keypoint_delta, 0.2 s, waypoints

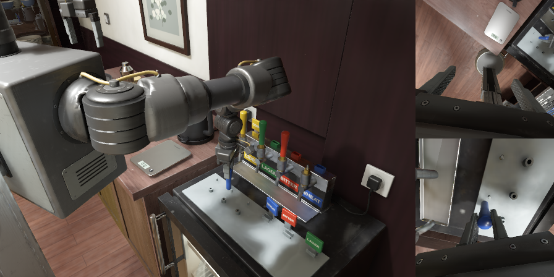R 48 683 855, 0 100 0, -39 0 -92, 24. L -385 207 932, 0 100 0, 87 0 -50, 110. Base. Camera 766, -2 53 85, 100 4 0

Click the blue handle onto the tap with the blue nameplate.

R520430489496500495504500509 L499499500 B500500500
